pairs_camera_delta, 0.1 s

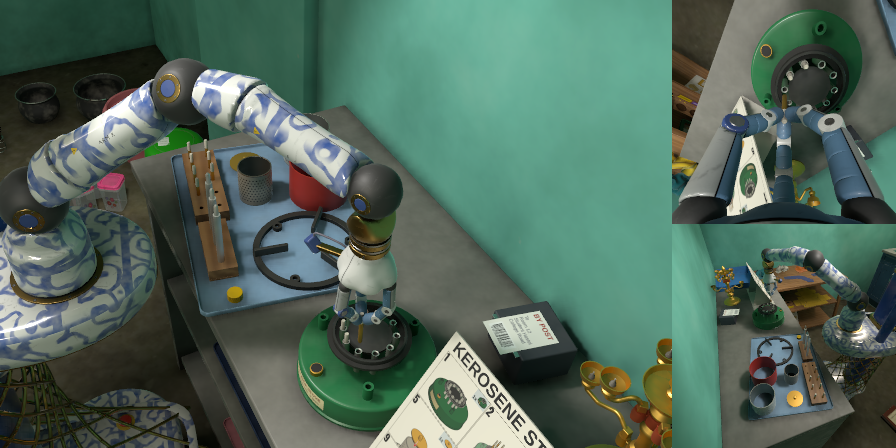R 42 143 1093, -4 74 67, 83 -35 44, 2, tips 0 -9 146, 9 5 146, -7 4 146. Base. Camera 1052, 4 -74 -68

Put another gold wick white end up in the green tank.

position x=+0 y=+3 z=+3 rotation rx=+0.0 ry=+0.0 rz=-0.1 grip=-2 thumb thumb_x=+0 thumb_y=+11 thumb_z=-6 index index_x=-15 index_y=-8 index_z=-9 middle middle_x=+14 middle_y=-8 middle_z=-9 | base forward=+0 left=+0 turn_left=+0.0
